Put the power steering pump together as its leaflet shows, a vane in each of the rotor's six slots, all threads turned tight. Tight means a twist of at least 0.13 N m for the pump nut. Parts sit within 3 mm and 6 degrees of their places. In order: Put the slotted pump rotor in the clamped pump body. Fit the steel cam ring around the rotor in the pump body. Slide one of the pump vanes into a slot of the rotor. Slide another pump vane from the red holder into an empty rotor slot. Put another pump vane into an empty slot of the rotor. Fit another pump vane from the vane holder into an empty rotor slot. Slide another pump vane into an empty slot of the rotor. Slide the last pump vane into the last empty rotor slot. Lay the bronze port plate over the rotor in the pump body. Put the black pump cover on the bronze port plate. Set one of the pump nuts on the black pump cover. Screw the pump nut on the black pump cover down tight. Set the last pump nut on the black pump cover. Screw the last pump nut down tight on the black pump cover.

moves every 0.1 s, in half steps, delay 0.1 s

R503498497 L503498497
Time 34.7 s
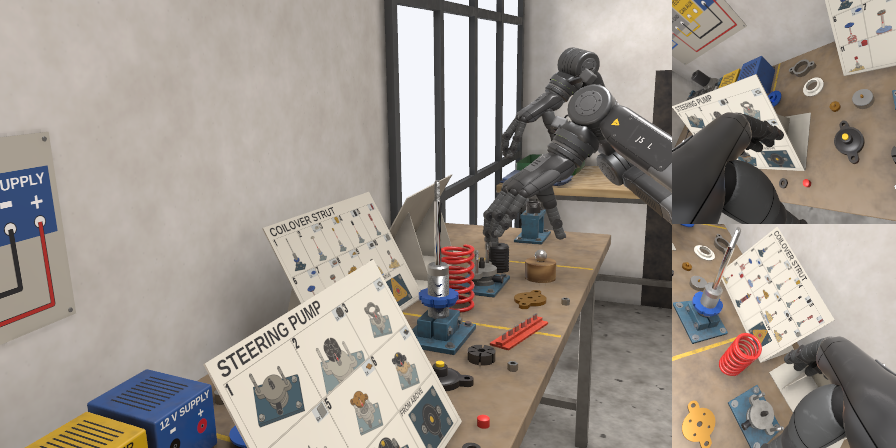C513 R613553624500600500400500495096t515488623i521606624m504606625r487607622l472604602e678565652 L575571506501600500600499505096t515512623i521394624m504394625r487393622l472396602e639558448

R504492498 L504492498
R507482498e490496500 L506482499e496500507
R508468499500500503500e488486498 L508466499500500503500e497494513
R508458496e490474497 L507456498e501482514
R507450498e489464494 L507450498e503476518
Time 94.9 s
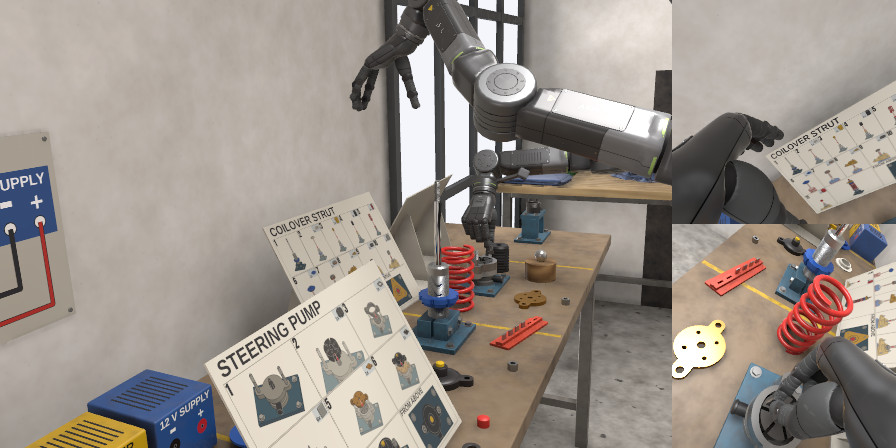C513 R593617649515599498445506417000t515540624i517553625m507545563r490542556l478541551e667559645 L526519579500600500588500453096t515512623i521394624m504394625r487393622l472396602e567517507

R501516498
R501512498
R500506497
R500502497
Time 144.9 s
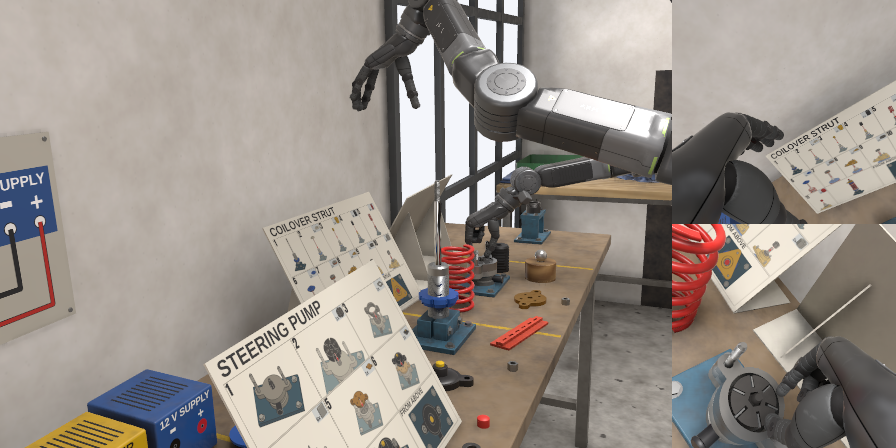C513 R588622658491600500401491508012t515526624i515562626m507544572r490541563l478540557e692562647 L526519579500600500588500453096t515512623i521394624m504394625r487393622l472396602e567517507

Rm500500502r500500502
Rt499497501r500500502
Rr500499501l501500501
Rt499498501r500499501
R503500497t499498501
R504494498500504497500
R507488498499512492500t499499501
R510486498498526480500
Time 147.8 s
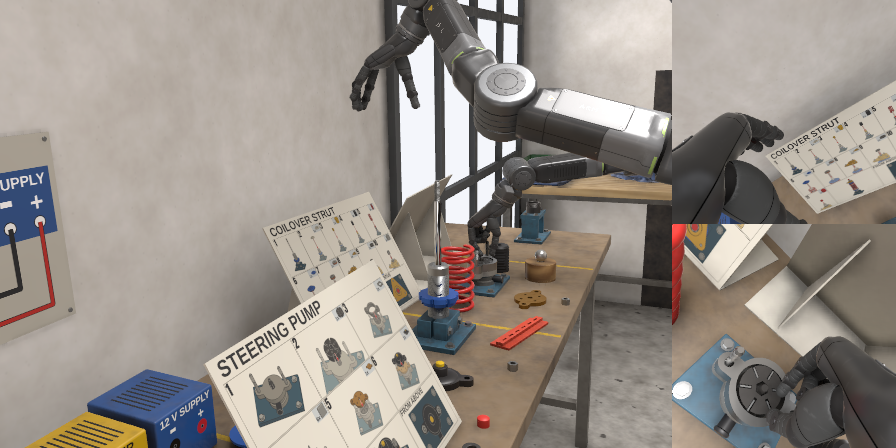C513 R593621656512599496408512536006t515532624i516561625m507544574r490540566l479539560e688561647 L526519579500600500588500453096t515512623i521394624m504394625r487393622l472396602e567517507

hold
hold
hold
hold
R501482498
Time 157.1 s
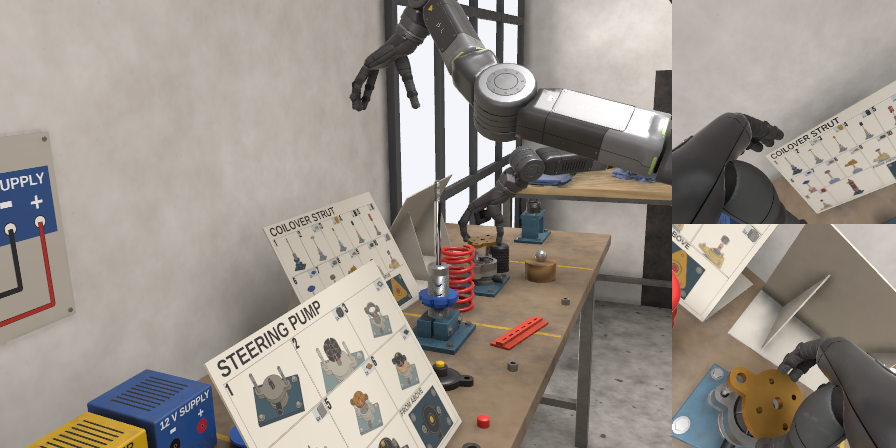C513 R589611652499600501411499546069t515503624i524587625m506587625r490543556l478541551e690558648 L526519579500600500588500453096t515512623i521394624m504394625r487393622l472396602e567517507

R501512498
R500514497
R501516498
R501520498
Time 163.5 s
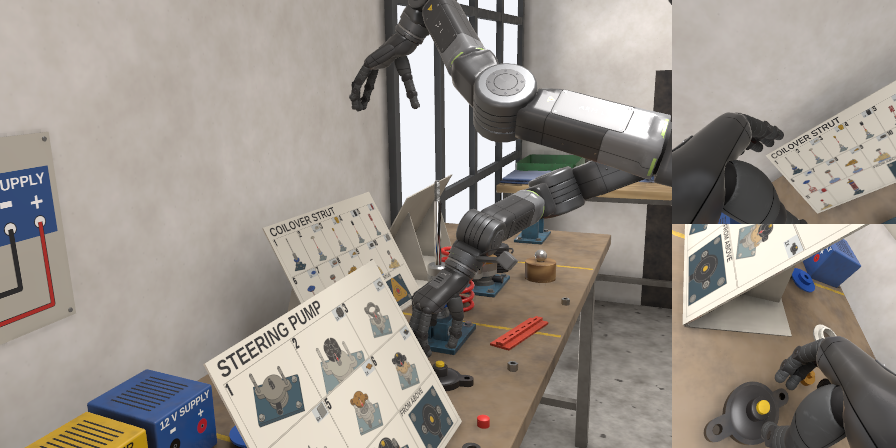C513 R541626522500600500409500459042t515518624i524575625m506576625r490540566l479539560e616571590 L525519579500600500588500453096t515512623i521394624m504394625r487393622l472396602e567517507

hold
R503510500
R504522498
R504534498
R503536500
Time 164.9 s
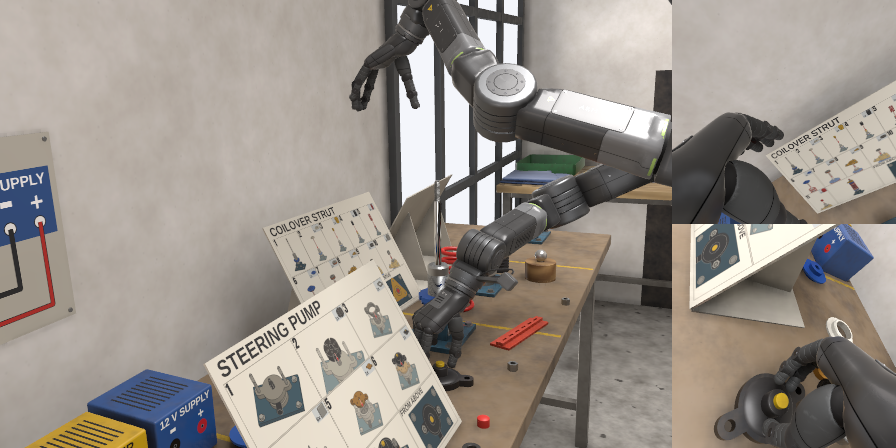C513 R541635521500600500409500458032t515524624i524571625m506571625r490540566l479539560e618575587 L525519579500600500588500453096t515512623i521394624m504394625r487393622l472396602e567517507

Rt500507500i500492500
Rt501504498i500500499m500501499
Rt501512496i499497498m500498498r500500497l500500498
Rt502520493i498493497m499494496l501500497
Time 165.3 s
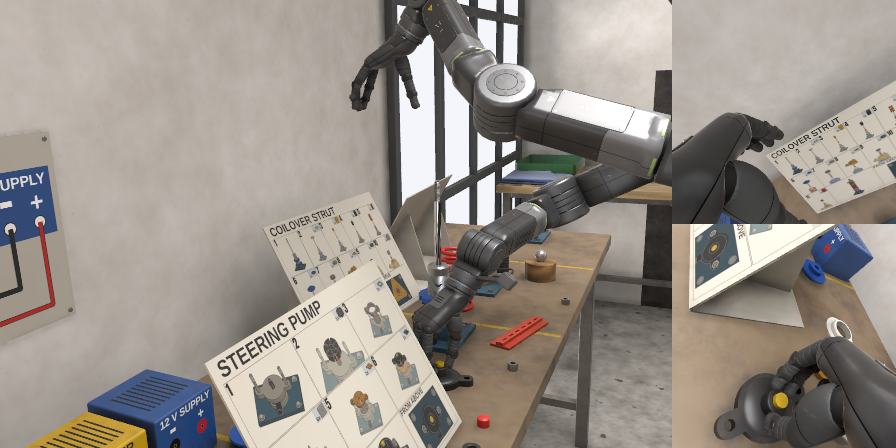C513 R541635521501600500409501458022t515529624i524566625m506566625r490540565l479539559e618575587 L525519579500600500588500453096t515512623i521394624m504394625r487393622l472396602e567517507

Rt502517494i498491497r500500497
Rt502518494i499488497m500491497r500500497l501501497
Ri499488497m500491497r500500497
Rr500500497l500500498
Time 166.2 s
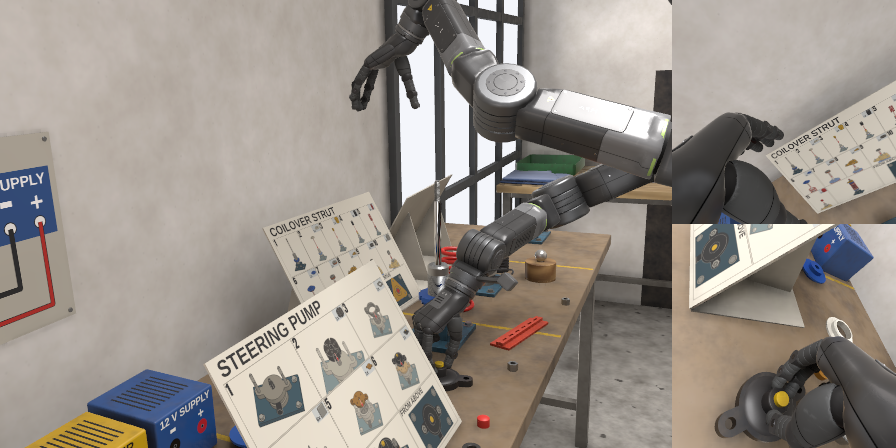C513 R542635521500600500409501458019t515530624i524565625m506564624r490541558l479540553e618575588 L525519579500600500588500453096t515512623i521394624m504394625r487393622l472396602e567517507

R522442518500508500500r499501499l500501499
R543432536500514500500e510476560
R566424555500522500500e524476582
R582422570500528500500r500502499l500501499e533478592
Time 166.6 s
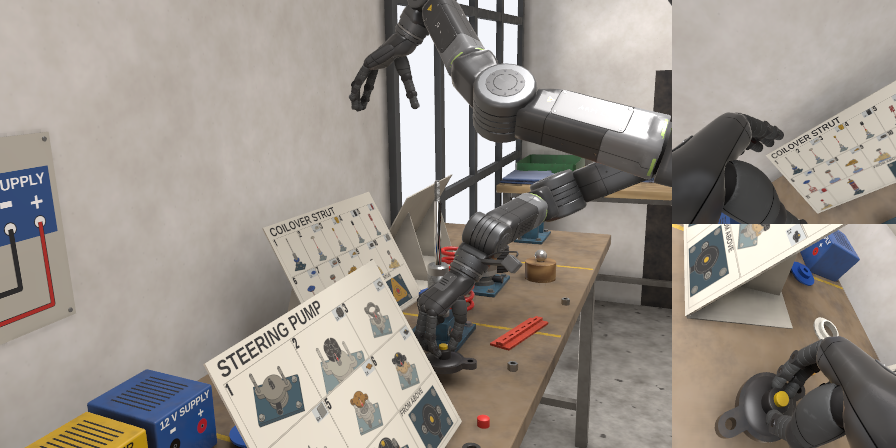C513 R545626524500600500407500463019t515530624i524565625m506564624r490542557l478541552e619572594 L525519578500600500588500453096t515512623i521394624m504394625r487393622l472396602e567517507

R591420578500532500500e542480591
R593422582500534500500e544480585
R592422586501534498500e546476579
R588430591500536497500e549476576
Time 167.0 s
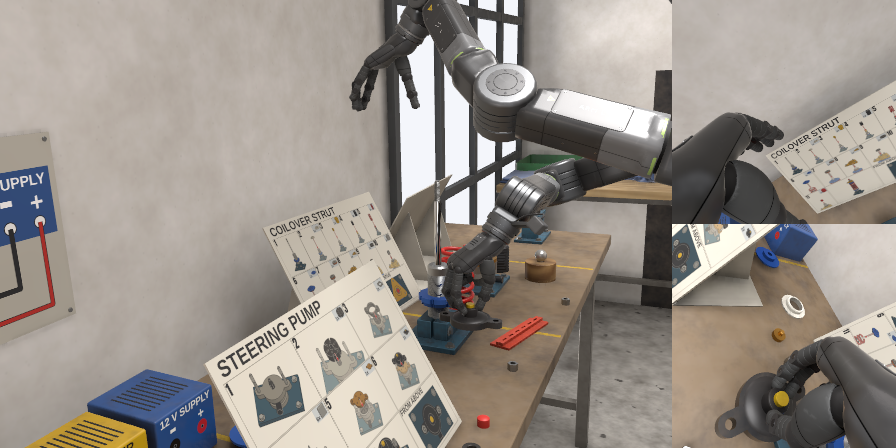C513 R561611539499600500402499482019t515530624i524565625m506564624r490543556l478542551e626568612 L525519579500600500588500453096t515512623i521394624m504394625r487393622l472396602e567517507

R581434597500540497500e551474570
R574444605500542497500e558476568
R565448613501544498500e562474564
R557458622503548497500e569476562
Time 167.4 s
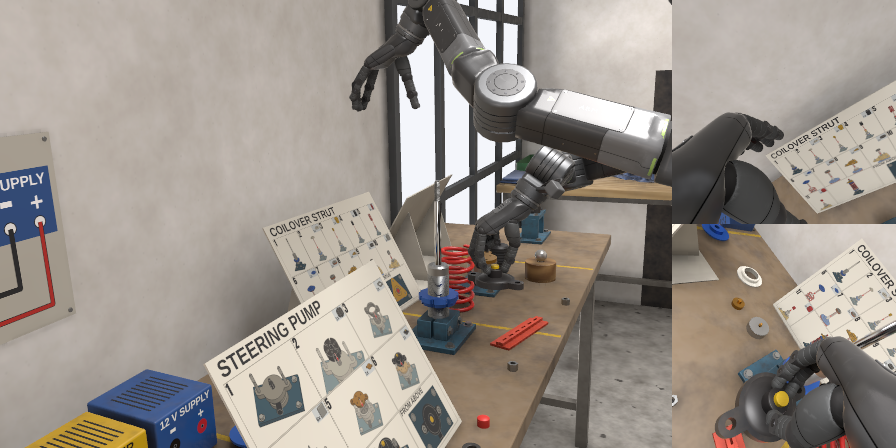C513 R577599557499600499400499507019t515530624i524565625m506564624r490543556l478542551e636564626 L525519579500600500588500453096t515512623i521394624m504394625r487393622l472396602e567517507

R550464629501552498500e574476558
R543470634501554498500e579478555
R540474634501554498500e580482548
R534482634500554497500e579482542
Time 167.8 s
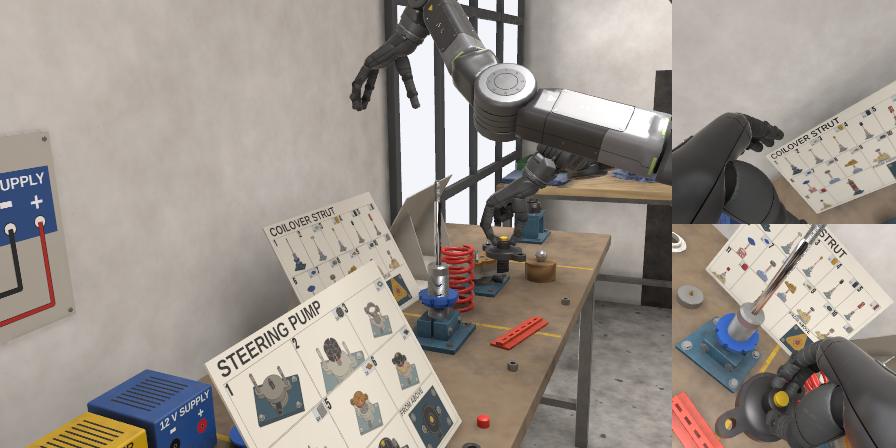C513 R586592582499600500408499540019t515530624i524565625m506564624r490543556l478542551e651560638 L526519579500600500588500453096t515512623i521394624m504394625r487393622l472396602e567517507

R526492635500554497500e576484534
R519502637501554498500e569488526
R512512634501552498500e556492517
R504524633501554498500
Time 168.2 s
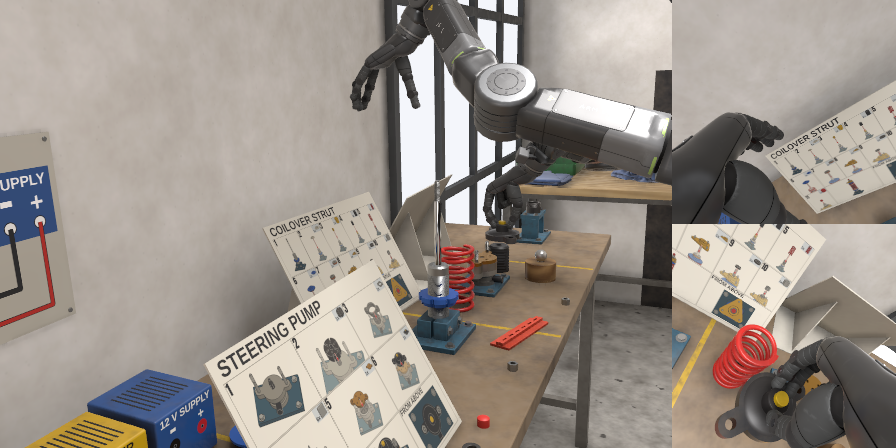C513 R592591612500600499431501573019t515530624i524565625m506564624r490543556l478542551e669557646 L526519579500600500588500453096t515512623i521394624m504394625r487393622l472396602e567517507

R496532631502552501500
R492540633502554501500
R489546633503554500500
R490544613503546500500
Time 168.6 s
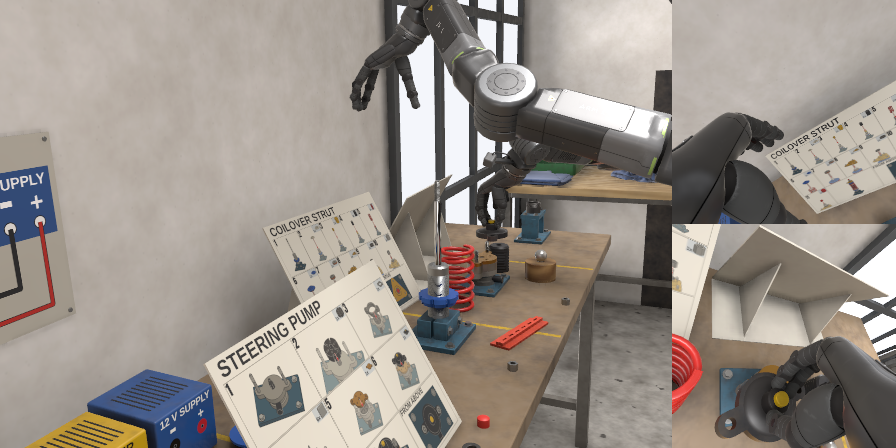C513 R591597635500600499457501590019t515530624i524565625m506564624r490543556l478542551e673558646 L526519579500600500588500453096t515512623i521394624m504394625r487393622l472396602e567517507

R492538579502530501500
R495526540502516501500e494504498
hold
Rt501517494i498488496
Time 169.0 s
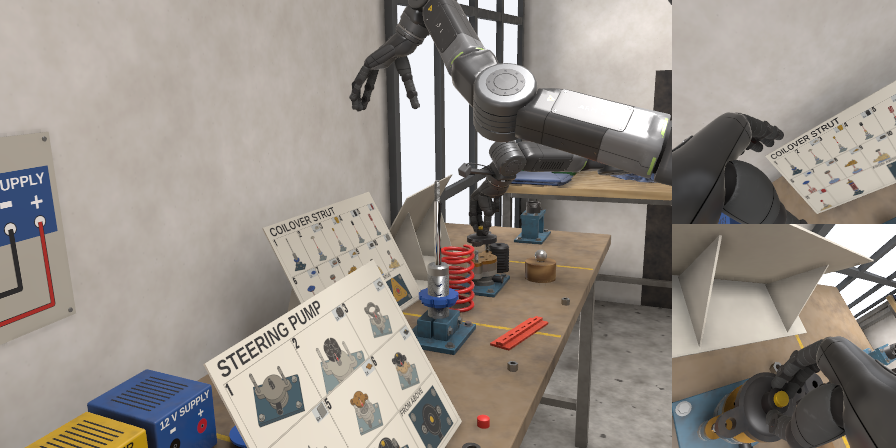C513 R589605652500600499479501598019t515530624i524565625m506564624r490543556l478542551e672560646 L525519579500600500588500453096t515512623i521394624m504394625r487393622l472396602e567517507

hold
hold
hold
hold
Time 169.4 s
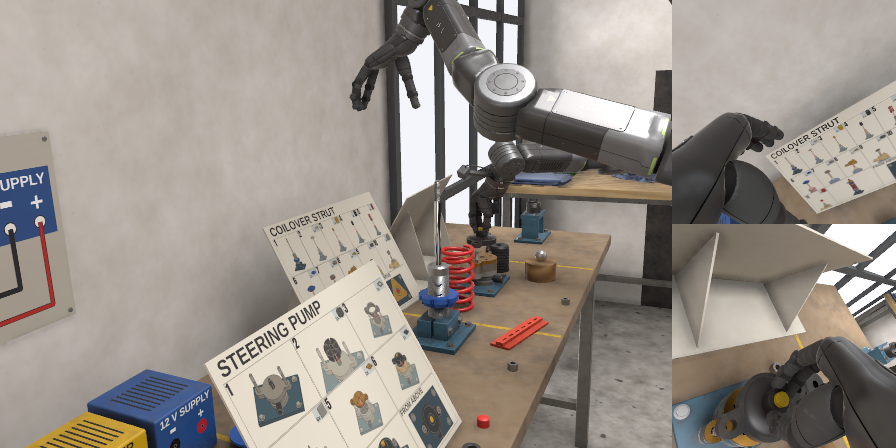C513 R589606652500600500479500598019t514530623i524565625m506564624r490543556l478542551e672560646 L526519579500600500588500453096t515512623i521394624m504394625r487393622l472396602e567517507

hold
R499496494
hold
hold
hold
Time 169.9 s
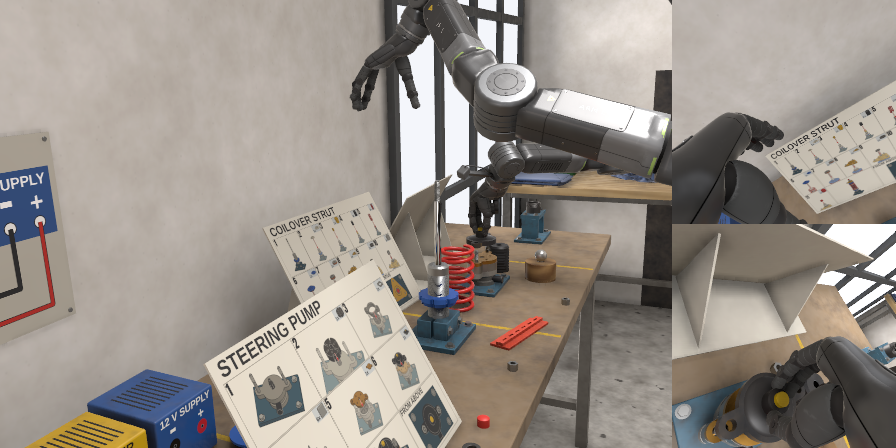C513 R589606652500600500479500598019t514530623i524565625m506564624r490543556l478542551e671560646 L526519579500600500588500453096t515512623i521394624m504394625r487393622l472396602e567517507

R505502497500502503500
R507510495500504503500
R507516495
R504518495
R503526497
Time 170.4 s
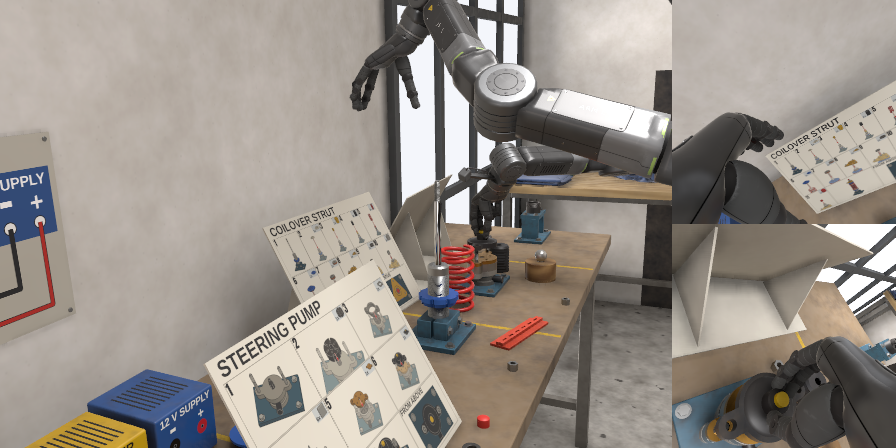C513 R590608652499600500481500598019t514530623i524565625m506564624r490543556l478542551e672561646 L526519579500600500588500453096t515512623i521394624m504394625r487393622l472396602e567517507

R501530498
R501530498
R503522497
R501510496
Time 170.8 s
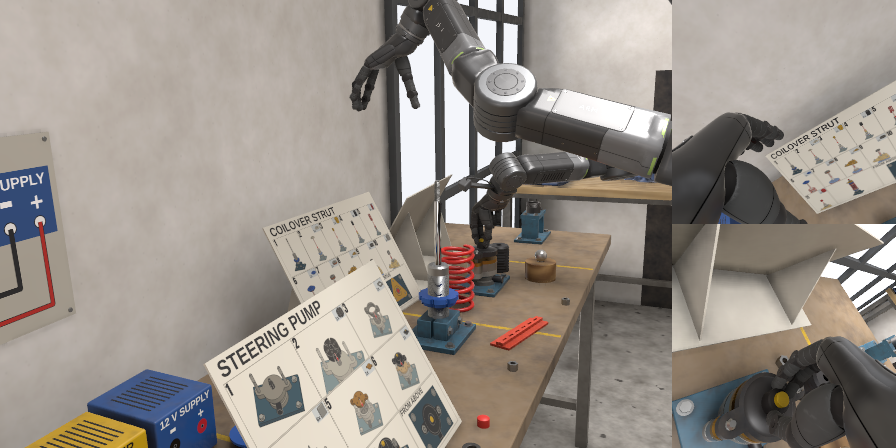C513 R590614652499600500481500598019t514530623i524565625m506564624r490543556l478542551e673564645 L526519579500600500588500453096t515512623i521394624m504394625r487393622l472396602e567517507

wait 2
R501498498t502514496i498491497m500495498
Rt501505499i499497499m500498499
Rt500499500i500501500m500501500
Rt500499500i500501500m500501500
Rt500498500i500502500m500502500
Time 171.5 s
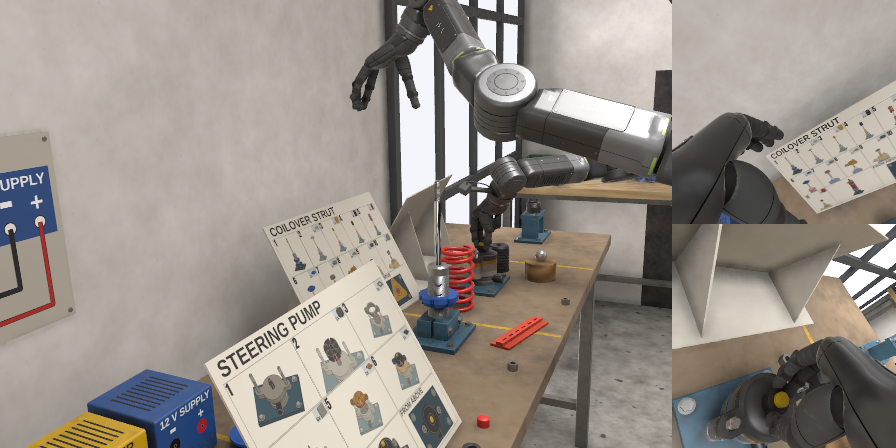C513 R590615652499600500481500598023t514528624i524567625m506565624r490543556l478542551e673564645 L526519579500600500588500453096t515512623i521394624m504394625r487393622l472396602e567517507

Rt500498500i500502500m500502500
Rt500497500i500504500m500504500
Ri500502500m500503500
Rt500497500i500502500m500503500r500498504l501498502
Rr500499503l500499502
R501494496t501498501m500501501r500498507l500499504
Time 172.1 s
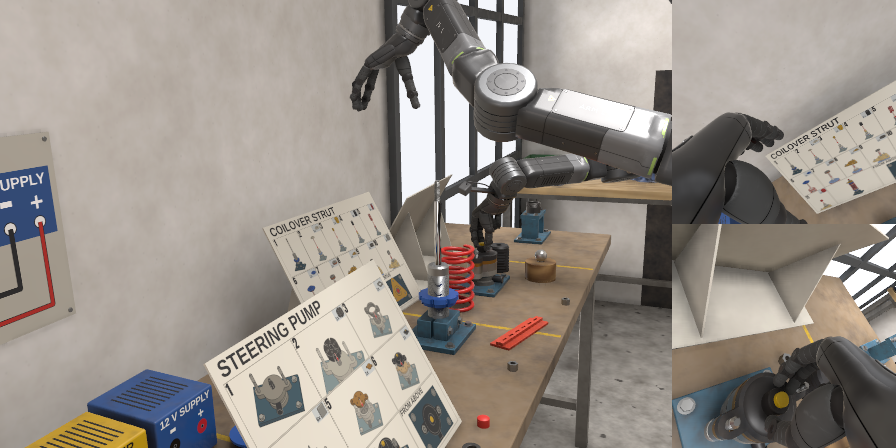C513 R590616652499600500481500598030t514525624i524570625m506570624r490543556l478542551e673564645 L526519579500600500588500453096t515512623i521394624m504394625r487393622l472396602e567517507

R501484496m500501501r500500504l500499503
R500470497i500501500r500500504l501497504
R501454498r500500502l501498503
R500446497r500500502l501499503
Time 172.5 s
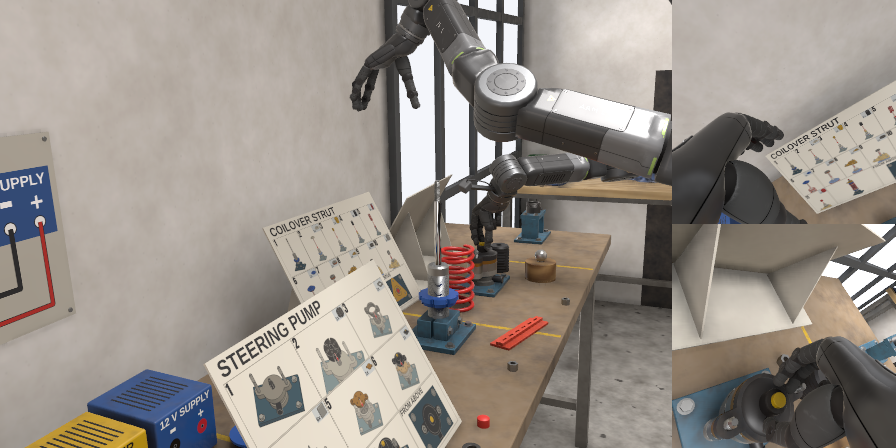C513 R590613652499600500481500598033t515523625i524571625m506571625r490541563l478539556e673564645 L526519579500600500588500453096t515512623i521394624m504394625r487393622l472396602e567517507

R500452497r500500502
R500466497r500500502e496480505
R503482497r500499501l500501501e500488503
hold
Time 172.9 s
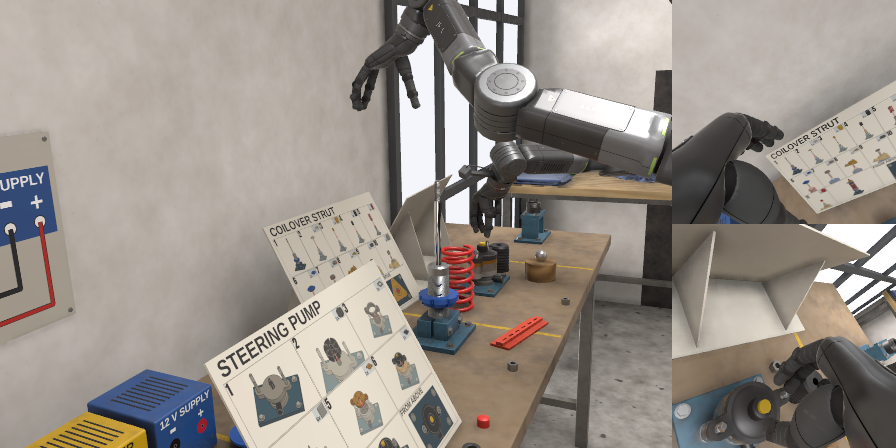C513 R590605652499600500481500598033t515523625i524571625m506571625r490541565l479538558e672560646 L526519579500600500588500453096t515512623i521394624m504394625r487393622l472396602e567517507

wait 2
Rt500499500i500502501
Rt500491501i499510502m499491494
R500496497t500479501i496520502m499480479
Rt500473500i495527499m500474461
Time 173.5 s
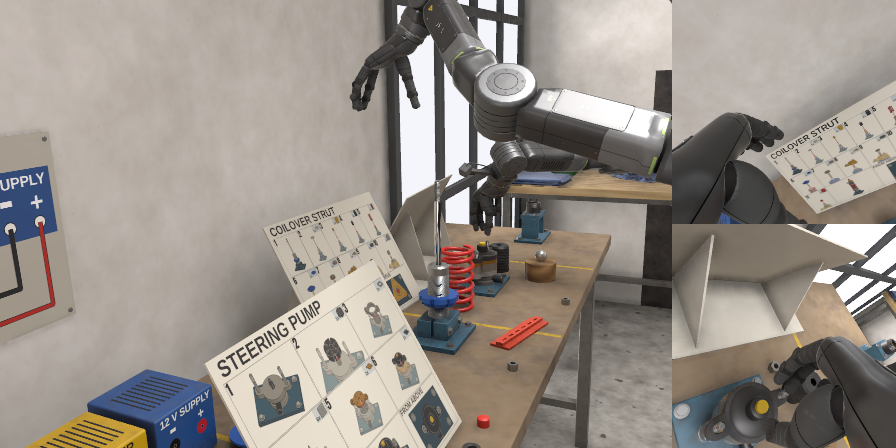C513 R590604652499600500481500598036t515521625i524575626m506569624r490540566l479539559e672560646 L526519579500600500588500453096t515512623i521394624m504394625r487393622l472396602e567517507

Rt500474498i494524497m501482461
Rt500484497i495514497m501493475
Rt500492498m501500487
Rm500500494
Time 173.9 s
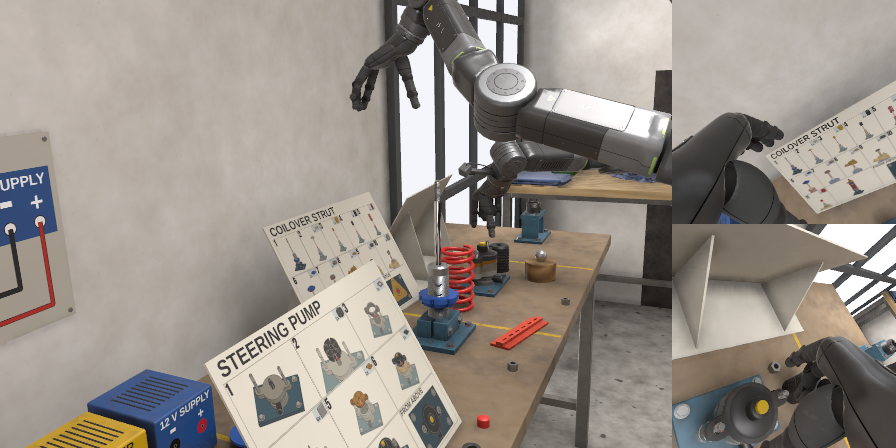C513 R590604652499600500481500598068t515491624i517604624m506543581r490540566l479539559e672560646 L526519579500600500588500453096t515512623i521394624m504394625r487393622l472396602e567517507

Rm500500496
hold
R502496488502498501500t500505501i499495501
R503494474502492501500t500511501i499489501
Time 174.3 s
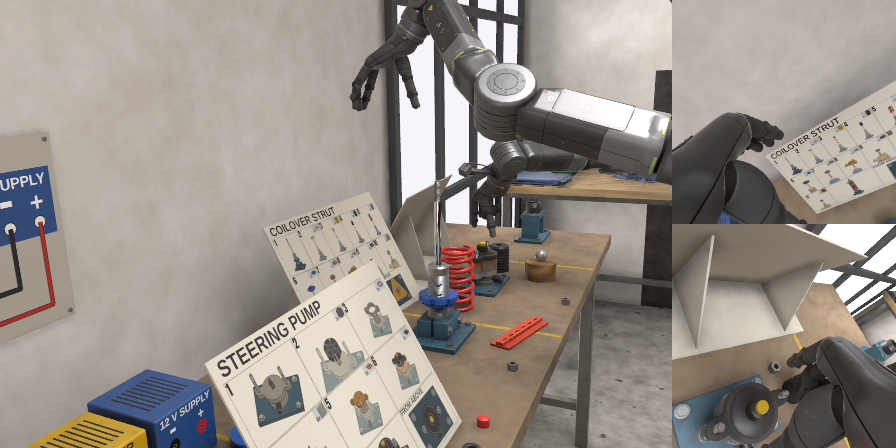C513 R590604652499600500481500598071t515488623i516604624m506544575r490540566l479539559e672560646 L526519579500600500588500453096t515512623i521394624m504394625r487393622l472396602e567517507

R509492445500480500500t500512501i500488500
R513488412500466500500t500513500i500493499
R514486385500458500500t500512500i500493499
R515482368500452500500t500512500i500489500e497500500
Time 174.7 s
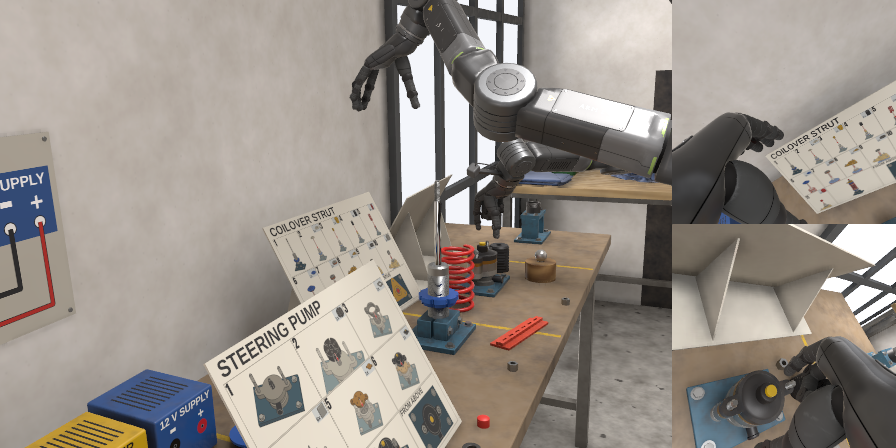C513 R591603643499600500469500595051t515501624i515590625m506544574r490540566l479539559e674560646 L526519579500600500588500453096t515512623i521394624m504394625r487393622l472396602e567517507

R515484362498450499500t500513500i500487500e484498497
R513486361498448499500t500511500i500488500
R509492363498448499500t500510500i500488500
R504500366500448500500t500509500i500495500
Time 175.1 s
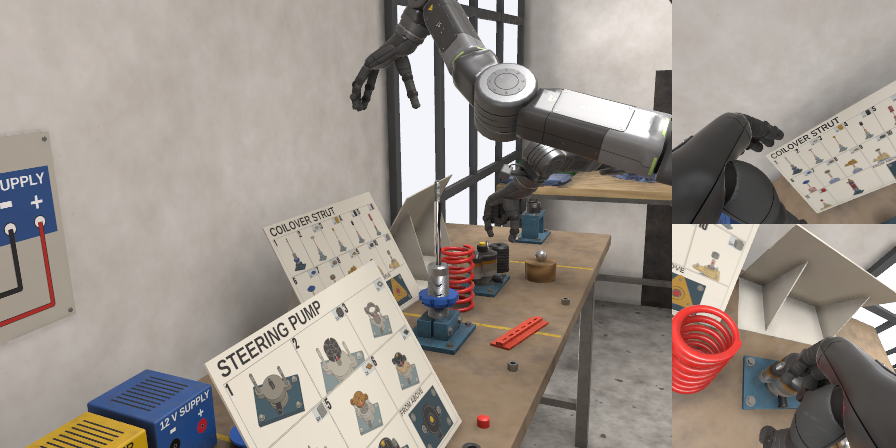C513 R594601617499600500440500580029t515516624i515577625m506544574r490540566l479539559e672561646 L526519579500600500588500453096t515512623i521394624m504394625r487393622l472396602e567517507

R497510368501448498500t500503500i500495500
R490518370501448498500t500503500i500497500e439522473
R483528372498450499500e437524466
R476538374498450499500t501509498i501490498m500500498r500500499l500500499e436528461
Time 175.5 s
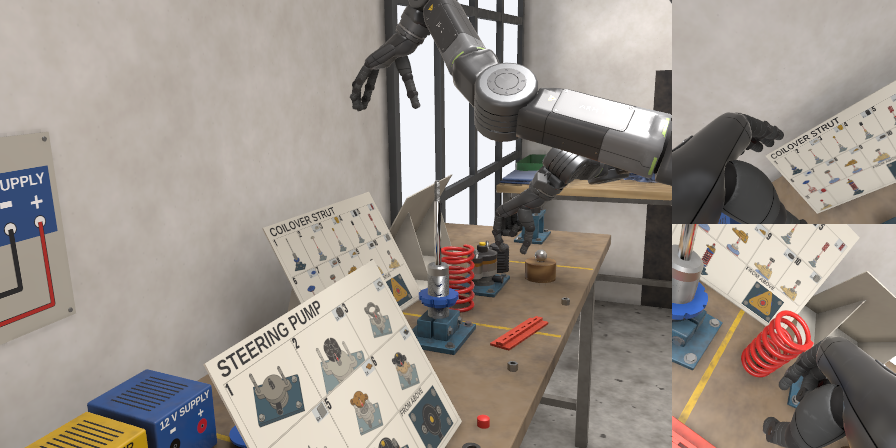C513 R594602592500600500417500555019t515523624i515570625m506543574r490540566l479539559e662565641 L526519579500600500588500453096t515512623i521394624m504394625r487393622l472396602e567517507

R472548376500450500500t500502500i500497500m500501500r500500501l500500501e437536454
R468554378500450500500i500501500m500500501e438536449
R467556380499450502500i499505501m500500501r500500501e441534446
R464560380499450502500e443532443
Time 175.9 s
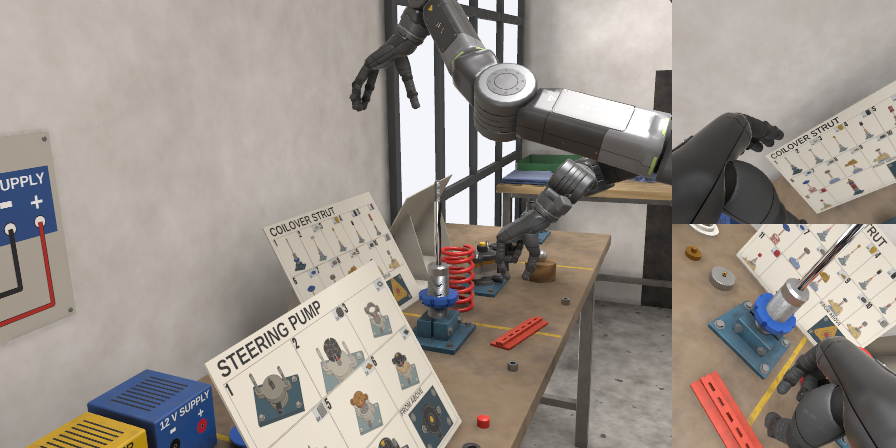C513 R589611569500600500403500524013t515527624i516566625m506544574r490540566l478539560e649571632 L526519579500600500588500453096t515512623i521394624m504394625r487393622l472396602e567517507

R464560383499452502500e446530440
R465560386500454500500e448526437
R468556394500456500500e454522439
R474548409499462502500e463518444
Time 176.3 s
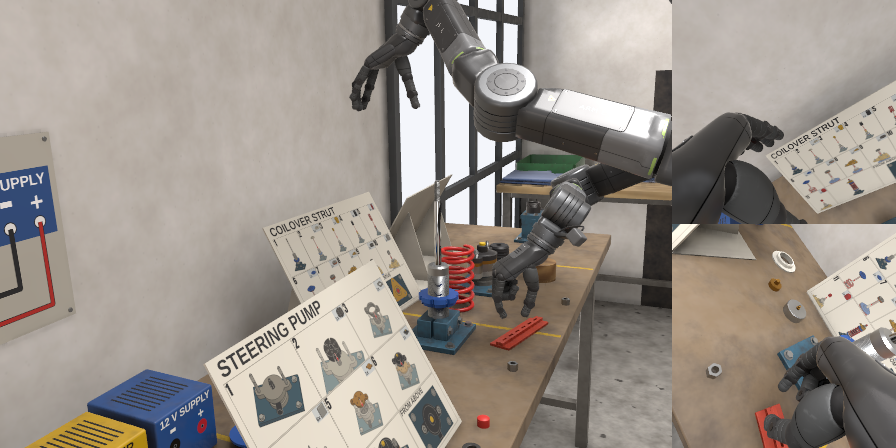C513 R582623546501600500400501492015t515526625i515568626m506544574r490540566l478539560e638577620 L526519579500600500588500453096t515512623i521394624m504394625r487393622l472396602e567517507

R479536431499472502500
R487522456499482502500
R493512476499490502500
R498504490
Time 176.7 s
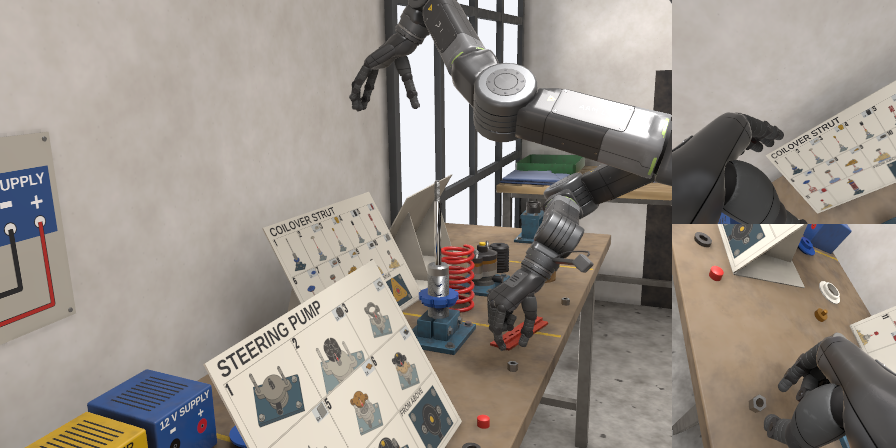C513 R578631531500600500404501472015t515526625i515568626m506544574r490540566l478539560e632579611 L525519579500600500588500453096t515512623i521394624m504394625r487393622l472396602e567517507

R500500497
hold
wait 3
R503500503
hold
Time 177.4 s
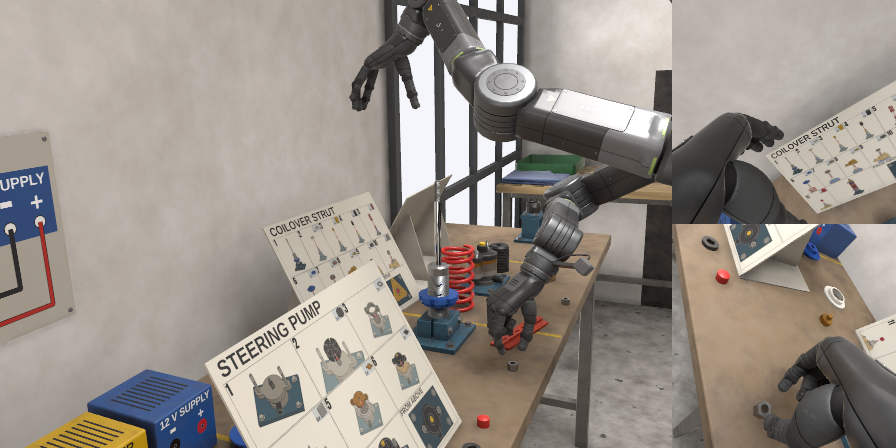C513 R577632530500600500405500470015t515526625i515568626m506544574r490540566l478539560e632580610 L525519579500600500588500453096t515512623i521394624m504394625r487393622l472396602e567517507

hold
hold
R503508500
R503520500
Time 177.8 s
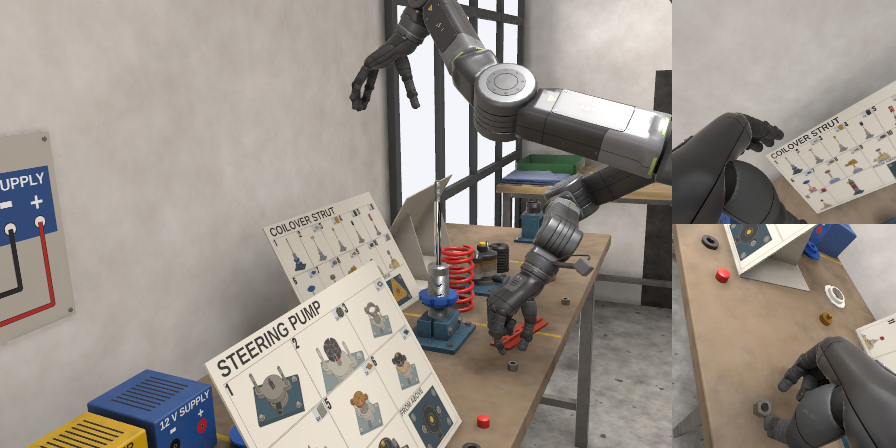C513 R577632530500600500405500470015t515526625i515568626m506544574r490540566l478539560e632580611 L525519579500600500588500453096t515512623i521394624m504394625r487393622l472396602e567517507

R503532500
R503532500
R503528500
R501520498
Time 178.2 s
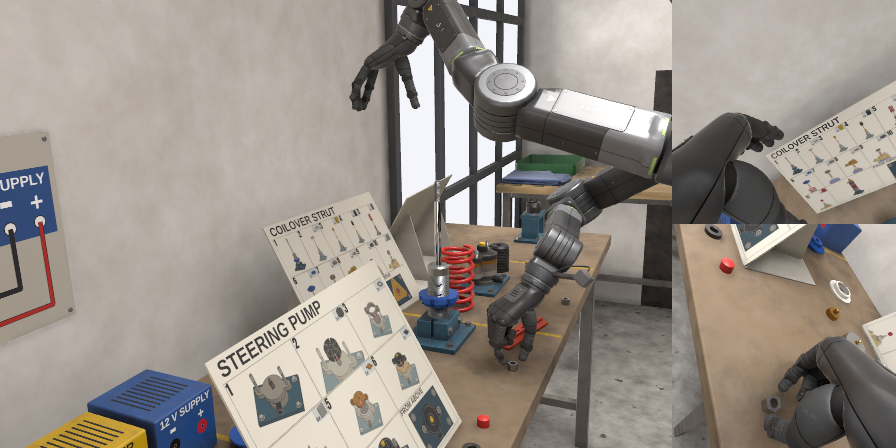C513 R577638530500600500405500470015t515526625i515568626m506544574r490540566l478539560e633582610 L525519579500600500588500453096t515512623i521394624m504394625r487393622l472396602e567517507

R501510498
hold
hold
Rt500504500i500497500
Rt500506500i500495500
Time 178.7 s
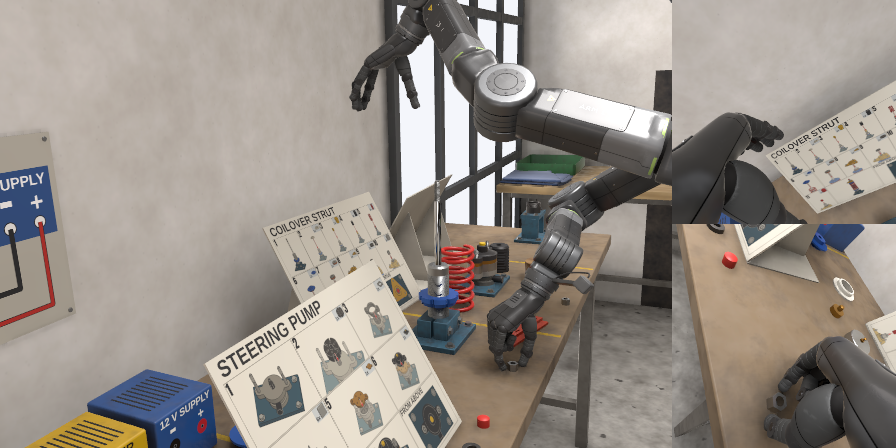C513 R577640530500600500405500470015t515526625i515568626m506544574r490540566l478539560e634584609 L525519579500600500588500453096t515512623i521394624m504394625r487393622l472396602e567517507

Rt500506500i500495500
Rt500505500i500494500
Rt500505500i501494500
Rt500503499i500496499r500500499l501500499
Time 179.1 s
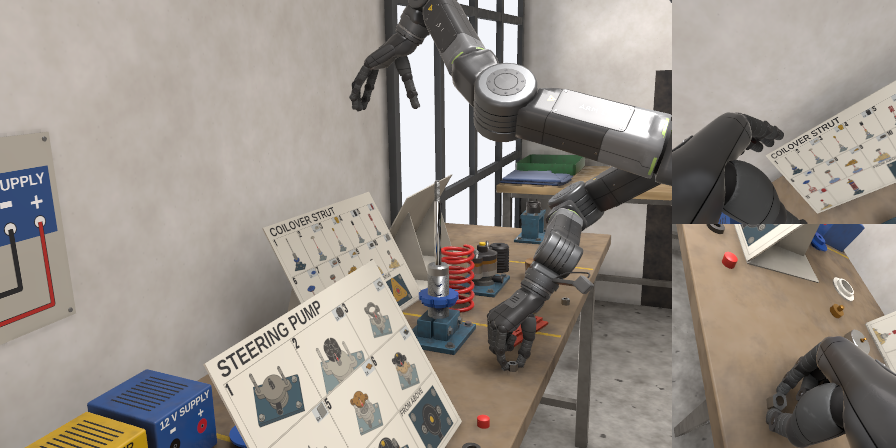C513 R577640530500600500405500470006t515532625i515562626m506543574r490540566l478539560e634584609 L525519579500600500588500453096t515512623i521394624m504394625r487393622l472396602e567517507

Rt500508497i501492497m500500498r500500498l501500498
Rt501513495i502487495m500500497r500500497l501500497
Rt501514495m500500497r500500497
Ri502487496m500500497r500500497l501500497
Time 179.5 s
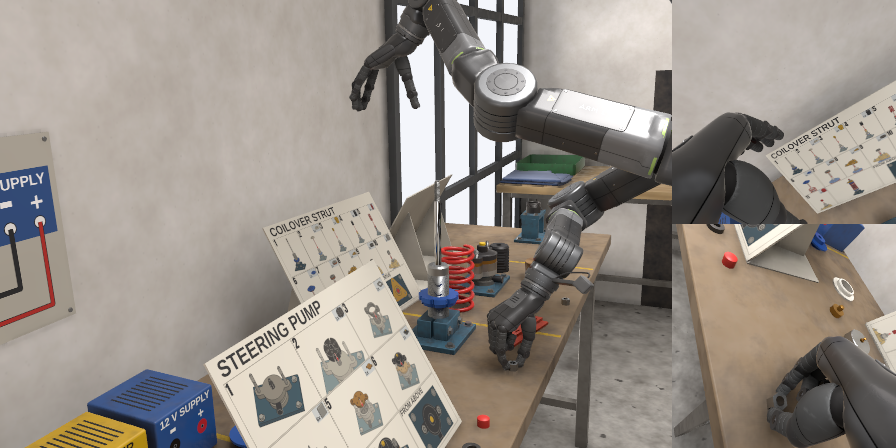C513 R577640530500600500405500470003t515533624i516560625m506544572r490540564l479539558e634584609 L525519579500600500588500453096t515512623i521394624m504394625r487393622l472396602e567517507

Rm500500497r500500497
Rm500500497r500500497l500500498
Rm500500497r500500497l500500498
hold
R503492500m500500497r500501497l500501498
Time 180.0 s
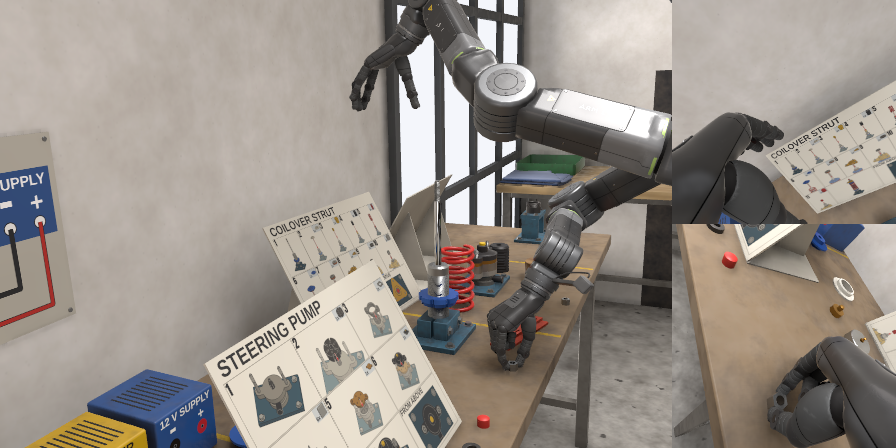C513 R577640530500600500405500470003t515534624i515561625m506544568r490540560l479539554e634584609 L525519579500600500588500453096t515512623i521394624m504394625r487393622l472396602e567517507

R503478500
R501458506e488474511
R501440514500496500500m500500497r499501498l500501498
R502422535500490500500
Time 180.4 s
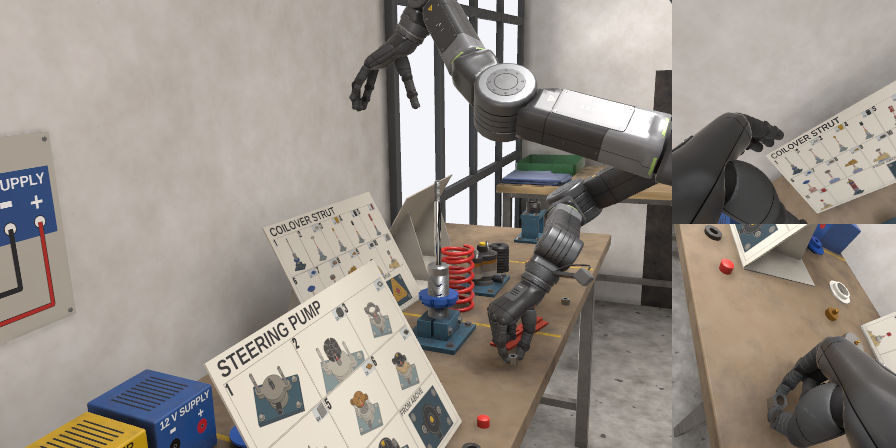C513 R577635531500600500405500470003t515534624i515561625m506544565r490541557l479540553e633582610 L525519579500600500588500453096t515512623i521394624m504394625r487393622l472396602e567517507

R503406557500482500500
R502396574500478500500m500501499r500502499
R502390582500476500500e529406578
R504390586501476498500
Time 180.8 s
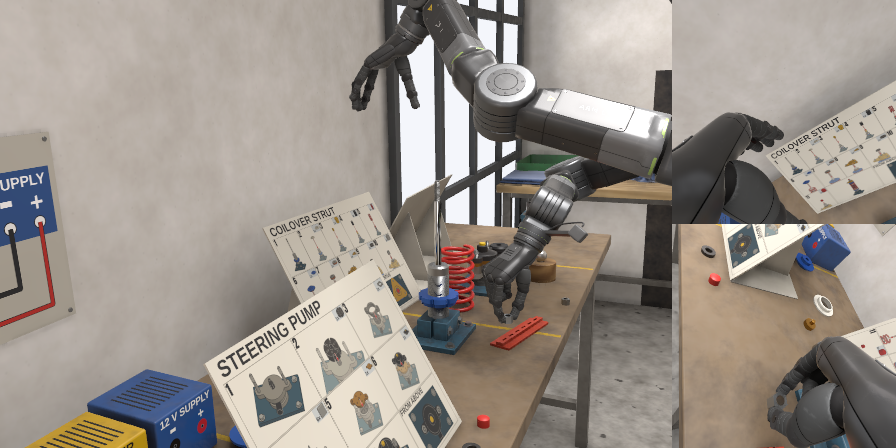C513 R578615544500600500410500457004t515534624i515561625m507545563r490543556l478541551e636566625 L525519579500600500588500453096t515512623i521394624m504394625r487393622l472396602e567517507

R504392589501474498500
R508402592500474500500
R510412599500474500500
R515430605498474499500
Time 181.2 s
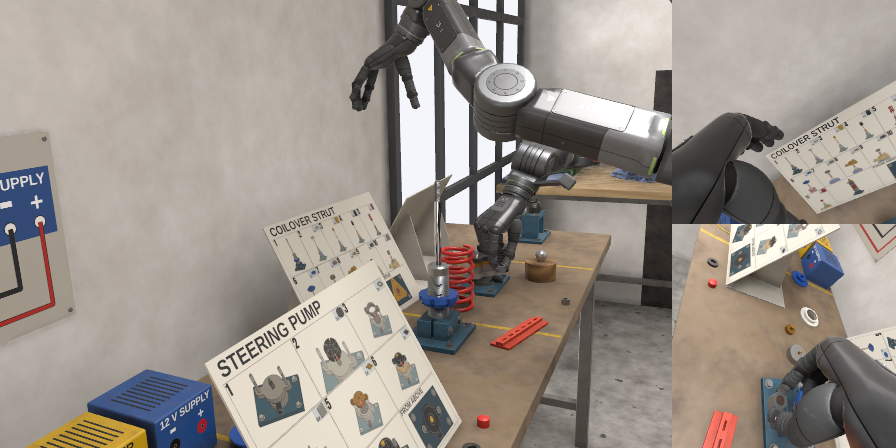C513 R578598560499600501417500444004t515534624i515561625m507545562r490543556l478541551e644553635 L525519579500600500588500453096t515512623i521394624m504394625r487393622l472396602e567517507

R517448612498472499500
R520468620500472500500
R521486626501470498500
R521502629501470498500
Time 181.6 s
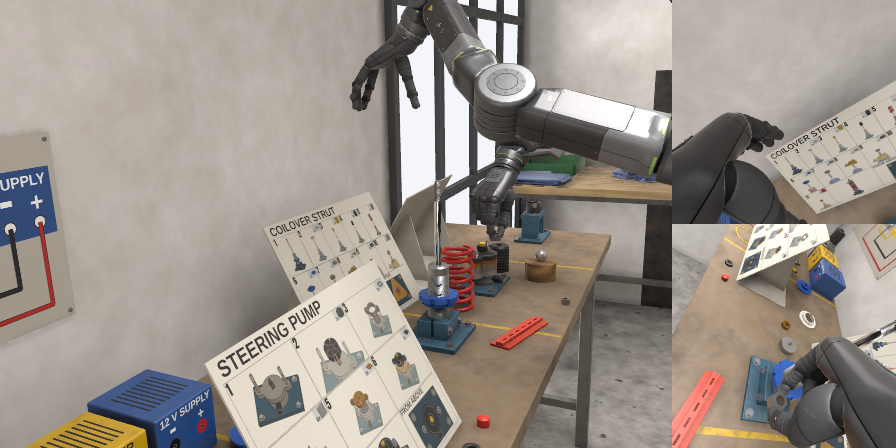C513 R582589582499600500428500430004t515534624i515561625m507545562r490543556l478541551e659547644 L526519579500600500588500453096t515512623i521394624m504394625r487393622l472396602e567517507

R520516630500470500500
R515528629500470500500
R508538628501470498500e516512503
R502544626501468498500t502512496i502486495l500501500e493514496
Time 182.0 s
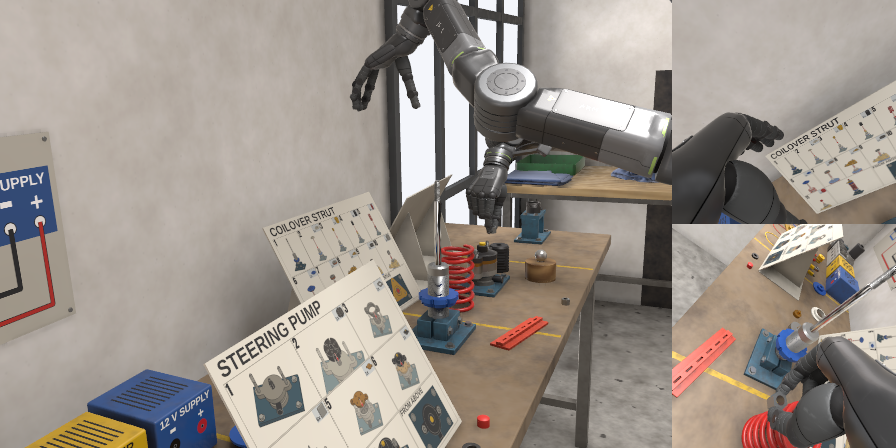C513 R585593607500600499444499417004t515534624i515561625m507545562r490543556l478541551e670550647 L526519579500600500588500453096t515512623i521394624m504394625r487393622l472396602e567517507

R497550627503468500500e476518491
R496556618502470501500e462522487
R494560609502472501500e450518482
R496552580501480498500
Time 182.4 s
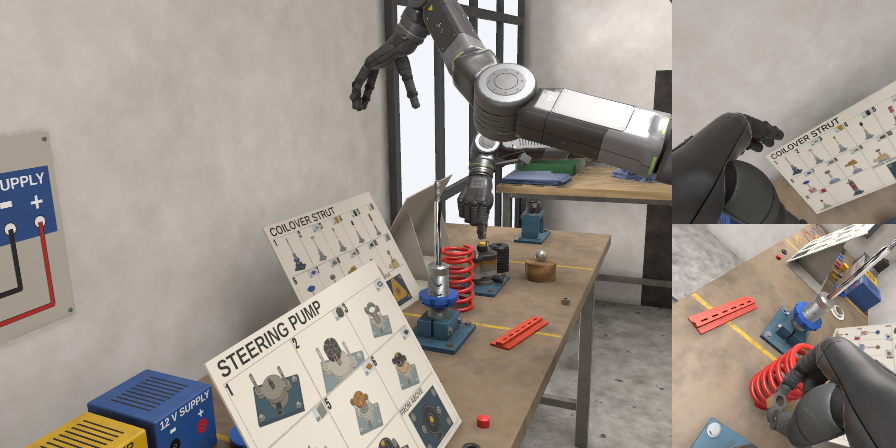C513 R584603632500600499461499408004t516534624i516560625m507545562r490543556l478542551e667553646 L526519579500600500588500453096t515512623i521394624m504394625r487393622l472396602e567517507

R497538544503488500500
R500522516
R502508501
hold
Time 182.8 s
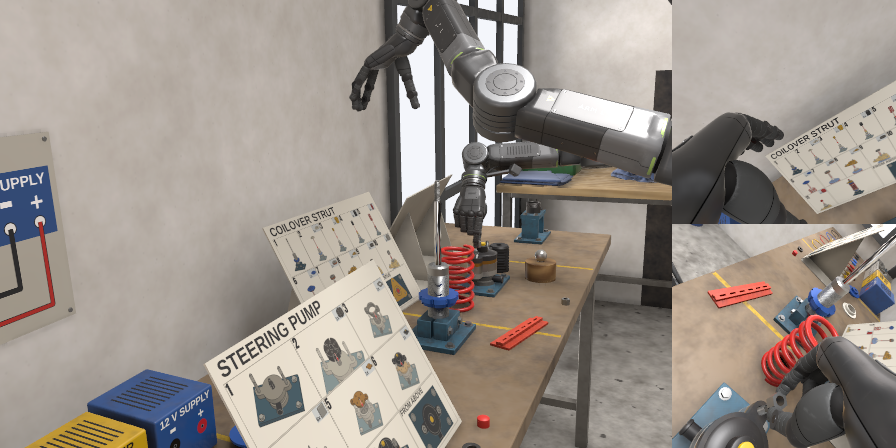C513 R583610641500600500468500405004t516534624i516560625m507545562r490543556l478542551e661555644 L526519579500600500588500453096t515512623i521394624m504394625r487393622l472396602e567517507

R500498497
hold
hold
hold
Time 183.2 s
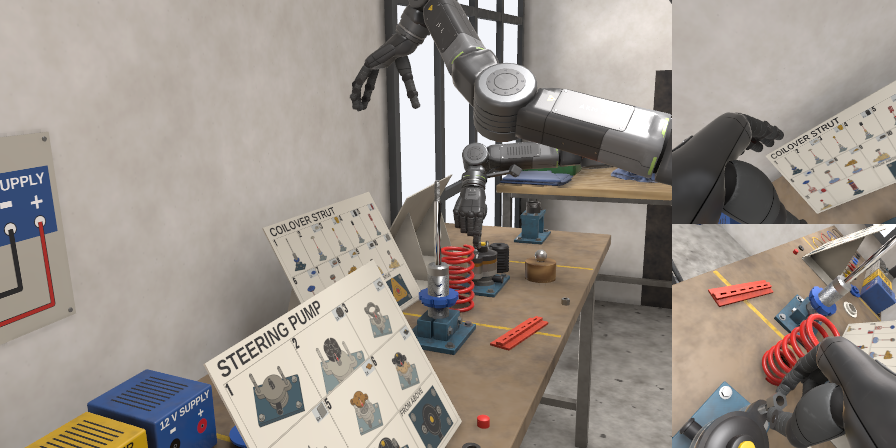C513 R583611641500600500468500405004t516534624i516560625m507545562r490543556l478542551e661556643 L526519579500600500588500453096t515512623i521394624m504394625r487393622l472396602e567517507

hold
R501496496
R502494494
hold
R501496496
hold
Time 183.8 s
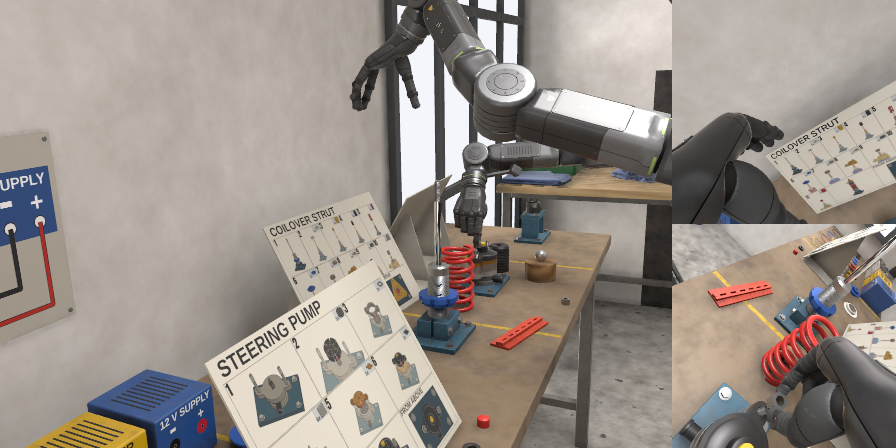C513 R583610640500600500468500405004t516534624i516560625m507545562r490543556l478542551e661555644 L526519579500600500588500453096t515512623i521394624m504394625r487393622l472396602e567517507

R500498497
hold
R500504500
R497510503
R497514503
R499514502
